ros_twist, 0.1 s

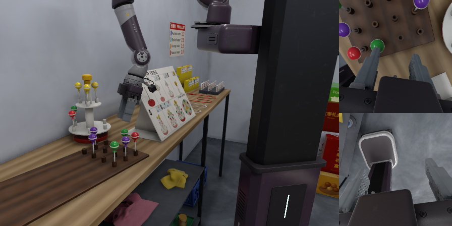R 329 -248 323, 0 0 -100, 0 -100 0, 94. L 120 476 127, -18 30 -94, 96 26 -10, 50. Base. Camera -768 512 401, 93 -22 -28, -22 -98 3

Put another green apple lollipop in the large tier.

right_twist: {linear: {x: 0.000, y: 0.000, z: 0.000}, angular: {x: 0.00, y: 0.00, z: 0.00}}
right_gripper: {position: 0.094}
left_twist: {linear: {x: -0.083, y: -0.038, z: -0.021}, angular: {x: 0.43, y: -0.01, z: 0.92}}
left_gripper: {position: 0.050}
cmd_vel: {linear: {x: 0.000, y: 0.000}, angular: {z: 0.00}}
